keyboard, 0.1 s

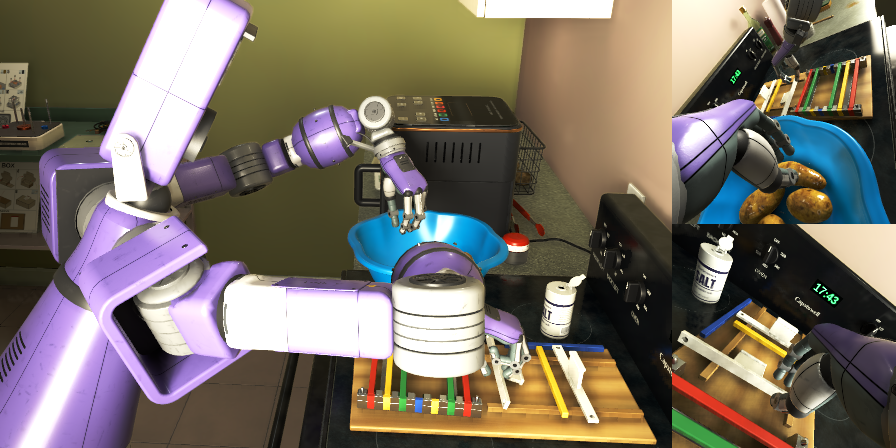R 256 633 835, 12 99 1, 99 -12 -7, 16, tips 15 31 124, 24 63 126, 6 62 125, -10 40 65. L 128 522 1153, 0 100 0, -57 0 82, 17, tips 15 -31 125, 24 -63 126, 6 -63 126, -10 -40 66. Base. Camera 693, 0 41 91, 100 0 0

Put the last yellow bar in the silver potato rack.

R> d7 s2 l1
